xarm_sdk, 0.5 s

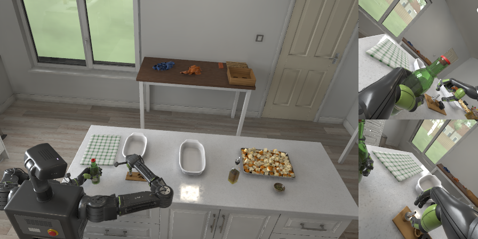R 500 -245 81, 10 4 -99, 91 39 11, 30, tips 15 24 124, 24 69 125, 6 70 125, -10 40 66, -22 39 60. L 433 -71 76, 26 -96 -8, -97 -26 -2, 17, tips 15 -33 122, 21 -70 124, 4 -60 124, -12 -65 121, -27 -81 109. Base. Camera -673 -598 1367, 81 4 -59, 9 -99 6
right.set_servo_cartesian([500.3, -244.6, 81.1, 173.6, 0.1, 113.0])
right.set_gripper_position(267)
right.move_thumb(15.2, 24.1, 124.3)
right.move_index(23.7, 68.9, 125.2)
right.move_middle(6.4, 69.6, 125.2)
right.move_ring(-9.9, 40.1, 66.1)
right.move_little(-21.5, 39.2, 59.8)
left.set_servo_cartesian([433.5, -70.7, 76.2, -167.0, -85.0, -87.9])
left.set_gripper_position(149)
left.move_thumb(15.4, -33.2, 122.5)
left.move_index(21.1, -70.2, 124.2)
left.move_middle(4.1, -59.9, 124.3)
left.move_ring(-12.5, -65.2, 120.7)
left.move_little(-27.2, -81.0, 108.7)
base.move(0.0, 0.0, 0.0)

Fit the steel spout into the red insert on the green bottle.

right.set_servo_cartesian([500.3, -245.8, 58.2, 173.5, 0.1, 113.0])
right.set_gripper_position(264)
right.move_thumb(15.3, 24.5, 125.0)
right.move_index(23.7, 68.6, 125.2)
right.move_middle(6.1, 69.1, 125.2)
right.move_ring(-9.9, 40.1, 66.2)
right.move_little(-21.3, 39.2, 60.0)
left.set_servo_cartesian([433.5, -70.7, 75.3, -170.0, -85.0, -84.9])
left.set_gripper_position(17)
left.move_thumb(16.7, -56.2, 114.5)
left.move_index(20.9, -60.1, 122.6)
left.move_middle(4.5, -53.5, 121.9)
left.move_ring(-12.1, -60.9, 120.0)
left.move_little(-26.6, -80.8, 108.9)
base.move(0.1, -0.1, 0.0)
